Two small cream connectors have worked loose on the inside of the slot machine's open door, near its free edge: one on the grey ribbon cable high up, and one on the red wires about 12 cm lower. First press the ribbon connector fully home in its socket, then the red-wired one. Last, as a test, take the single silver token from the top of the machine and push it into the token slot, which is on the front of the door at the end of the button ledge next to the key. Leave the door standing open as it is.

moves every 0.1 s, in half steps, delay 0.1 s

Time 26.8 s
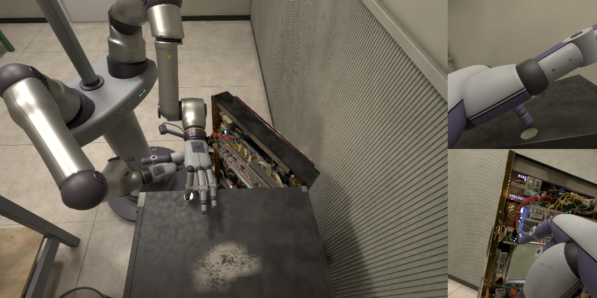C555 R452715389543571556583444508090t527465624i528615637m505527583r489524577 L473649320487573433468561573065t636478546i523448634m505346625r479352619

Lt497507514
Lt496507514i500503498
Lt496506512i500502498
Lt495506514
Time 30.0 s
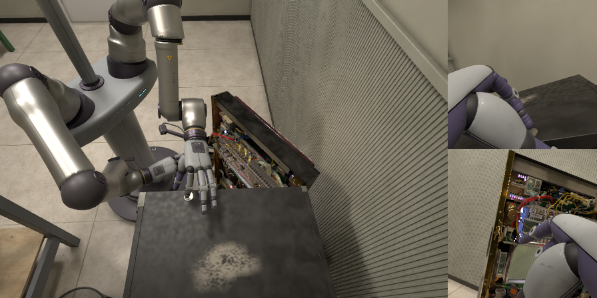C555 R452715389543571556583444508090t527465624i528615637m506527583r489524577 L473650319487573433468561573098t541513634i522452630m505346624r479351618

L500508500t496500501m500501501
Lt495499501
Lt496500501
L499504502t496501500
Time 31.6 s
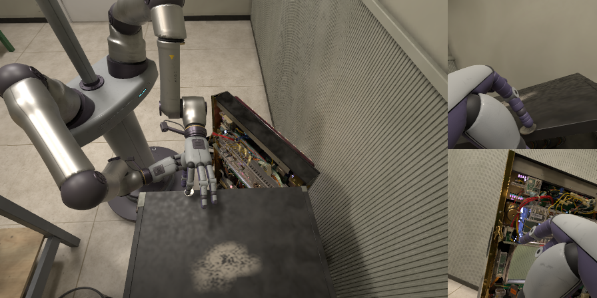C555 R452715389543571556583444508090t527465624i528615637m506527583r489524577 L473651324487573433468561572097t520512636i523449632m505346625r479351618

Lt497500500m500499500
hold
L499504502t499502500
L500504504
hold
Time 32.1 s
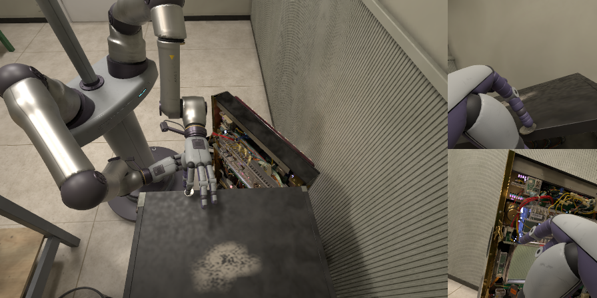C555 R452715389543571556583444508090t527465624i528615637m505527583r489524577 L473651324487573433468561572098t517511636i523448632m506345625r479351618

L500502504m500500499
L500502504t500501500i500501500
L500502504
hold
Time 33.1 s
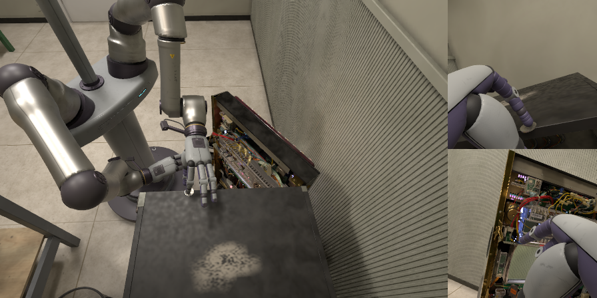C555 R452715389543571556583444508090t527465624i528615637m505527583r489524577 L474651325487573433468561573100t517513636i523448633m506345625r479352618

L499494493
L500490491
L501492489
L500496491
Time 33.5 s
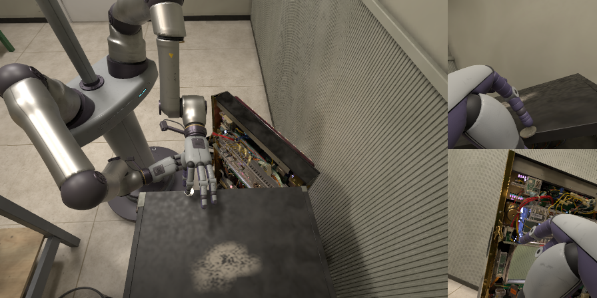C555 R452715389543571556583444508090t527465624i528615637m506527583r489524577 L473650323487573433468561573099t517512636i523448632m506345625r479352619

hold
hold
L501500498
hold
Li500504499
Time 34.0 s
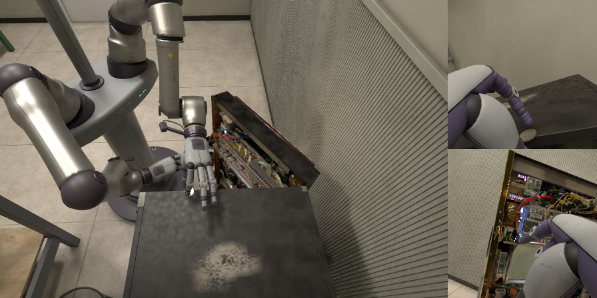C555 R452715389543571556583444508090t527465624i528615637m506527583r489524577 L474650322487573433468561573099t517512636i523448632m506345625r479352619

hold
hold
hold
hold
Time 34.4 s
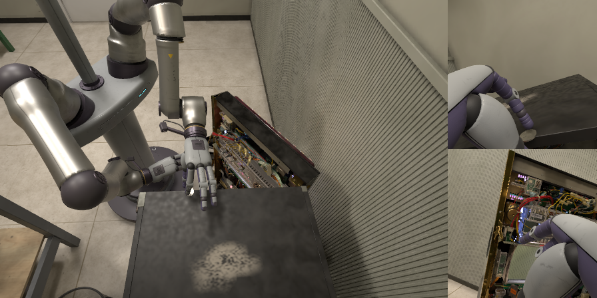C555 R452715389543571556583444508090t527465624i528615637m505527583r489524577 L474650322487573433468561573097t517512636i522452631m505345625r479352619

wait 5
L500504500t500499500r500499499
L502508501
L502508501
L500506500t500498501
L499504502i500499500
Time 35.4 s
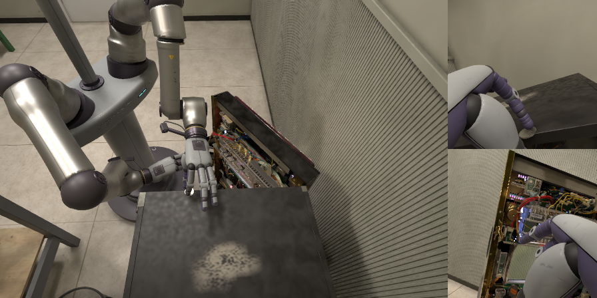C555 R452715389543571556583444508090t527465624i528615637m505527583r489524577 L474651322487573433468561573096t517511636i522452631m506345625r479351618

L500504504
L499504506t500502500
L500502509
L500502509i500502499
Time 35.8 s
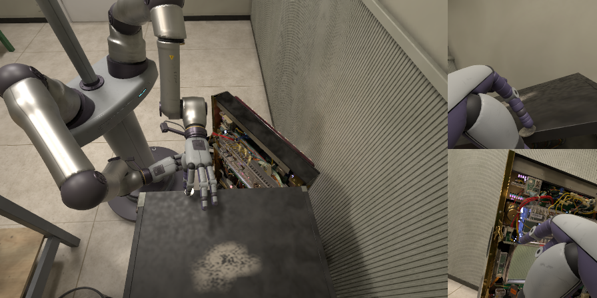C555 R452715389543571556583444508090t527465624i528615637m505527583r489524577 L474651323487573433468561573097t517512636i522450632m506345625r479351618

L499502506t500501500
Lt499502499
Lt499500500i500501500
Lt500499501
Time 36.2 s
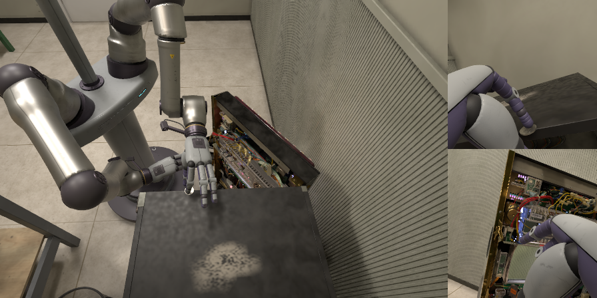C555 R452715389543571556583444508090t527465624i528615637m505527583r489524577 L474651324487573433468561573098t516513635i522450632m505345625r479351618

hold
Lt501500500
Lt500501500i500501499
Lt500501500
hold
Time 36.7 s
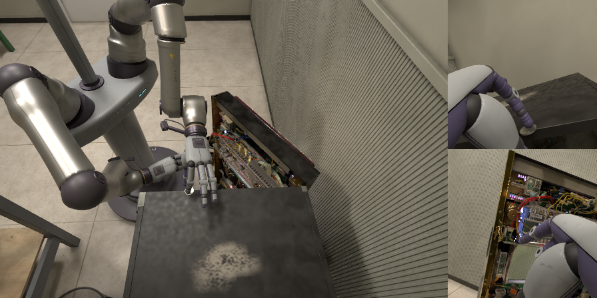C555 R452715389543571556583444508090t527465624i528615637m506527583r489524577 L474651324487573433468561573098t517512636i522450632m506345625r479351618

Li500501500r500501501
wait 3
Lt499494501
Lt497488502
Lt497473504
Lt497475503
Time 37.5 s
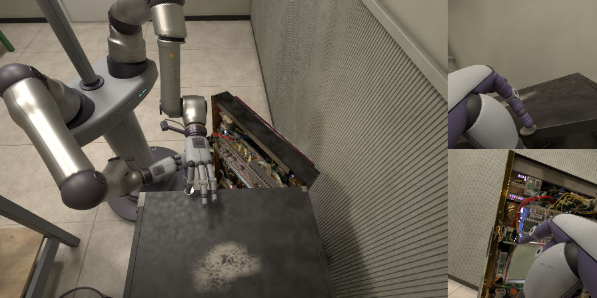C555 R452715389543571556583444508090t527465624i528615637m506527583r489524577 L474651324487573433468561573079t514493639i522450632m505345625r479352619

Lt500475502
Lt501480500
Lt502485499
Lt502488499
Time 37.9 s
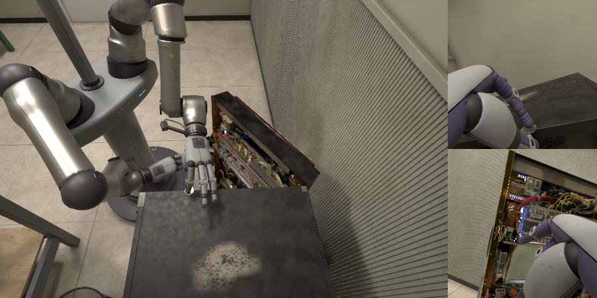C555 R452715389543571556583444508090t527465624i528615637m505527583r489524577 L474651324487573433468561573057t514472640i522450632m505345625r479352619

Lt501490498
Lt502489498
L501502498t502489498
Lt502488498
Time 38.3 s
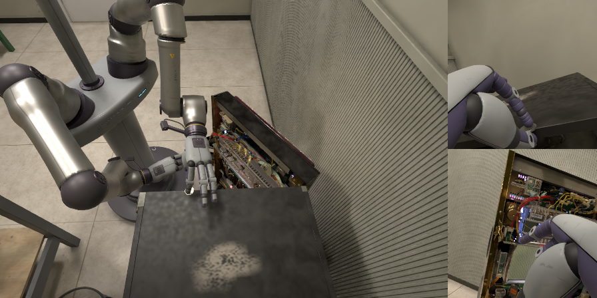C555 R452715389543571556583444508090t527465624i528615637m506527583r489524577 L474651325487573433468561573055t515468639i523448633m506345625r479352619

Lt502487498
L502502501t503487497
L501500503t503489498
L502500505t502491498
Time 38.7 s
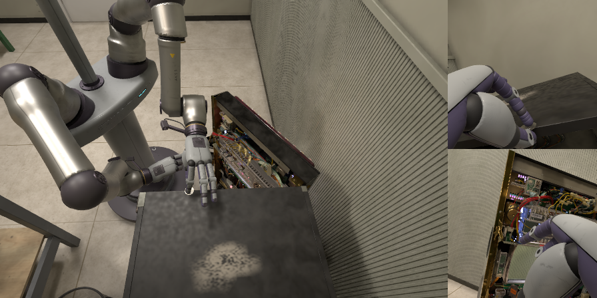C555 R452715389543571556583444508090t527465624i528615637m506527583r489524577 L474651326487573433468561573051t515464639i523447634m505345625r479352619

L499500506t502493498
L499498506t501497498
L499496506t499500499
L500494504t499500499
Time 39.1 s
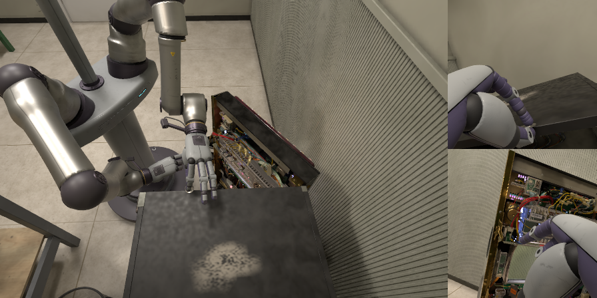C555 R452715389543571556583444508090t527465624i528615637m505527583r489524577 L474650327487573433468561573049t516462637i523448633m505345625r479352619

L501490503t499498498
L500486500t500495498
L500484496t502491497
L499484493t503486496i500501499
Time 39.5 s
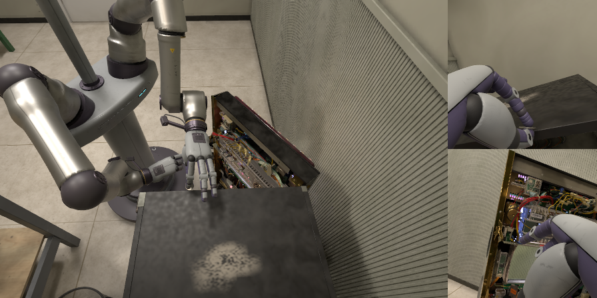C555 R452715389543571556583444508090t527465624i528615637m505527583r489524577 L474648327487573433468561573047t515461636i523449633m505345625r479352619

L500482491
L501480485t503495500
L501480478t505493498
L501486485t507490497
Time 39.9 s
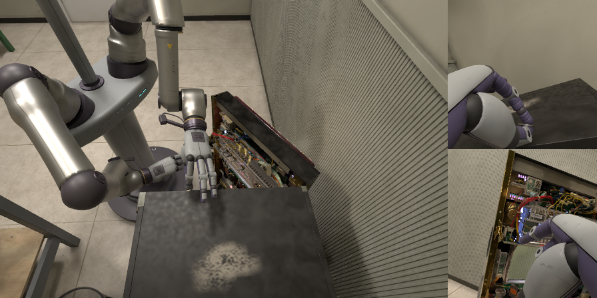C555 R452715389543571556583444508090t527465624i528615637m506527583r489524577 L474644324487573433468561573045t516458636i523446633m505345625r479352619

Lt507492497
Lt507492497
hold
L499498502
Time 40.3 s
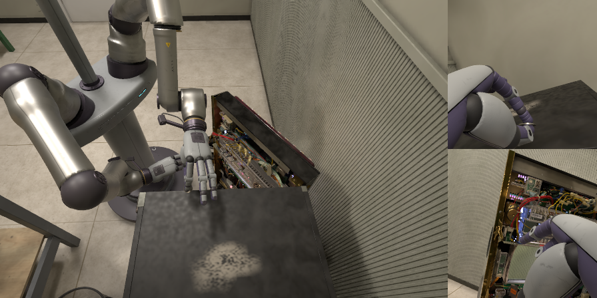C555 R452715389543571556583444508090t527465624i528615637m506527583r489524577 L474643323487573433468561573045t518457636i523445634m506345625r479352619

L501484503
L506468507501498503500
L519466526503494508500
L533470548505490513500
